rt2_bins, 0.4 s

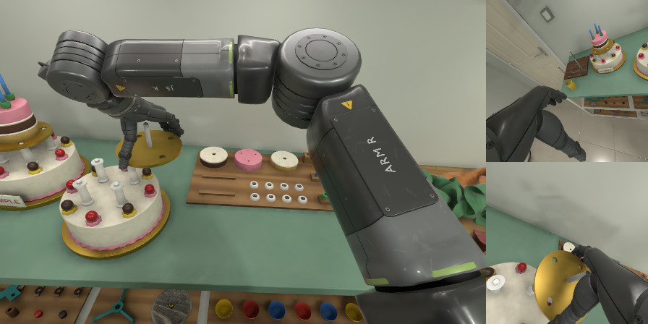R 601 -147 175, 0 -1 -100, 57 -82 0, 96, tips 16 -26 115, 21 121 114, 4 121 116, -12 117 116, -28 110 98. L 462 373 355, 0 0 -100, -100 0 0, 96, tips 15 12 123, 21 -106 124, 4 -106 125, -13 -107 122, -28 -104 102. Base. Head -35 30. Camera 141 -50 476, 63 -50 -59, -57 -82 8

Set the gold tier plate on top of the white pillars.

0 135 190 116 128 128 128 0 127 127 128 128 128 128 128 128 128 128 127 128 128 128 128 128 129 128 128 128 128 0 128 128 128 128 128 128 128 128 128 128 128 128 128 128 128 128 128 128 128 128
